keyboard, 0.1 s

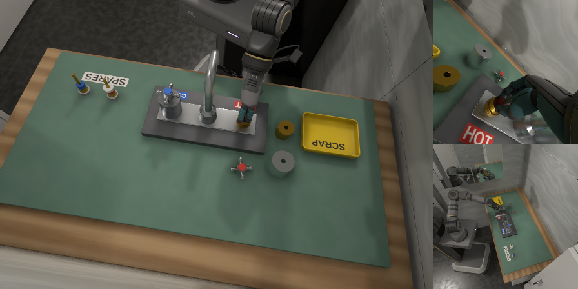R 102 536 311, -1 100 -3, -32 -4 -95, 12, tips 13 29 104, 20 53 105, 4 54 104. Base. Camera 616, 5 92 39, 100 -5 0

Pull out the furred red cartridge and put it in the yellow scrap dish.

> r4 x12
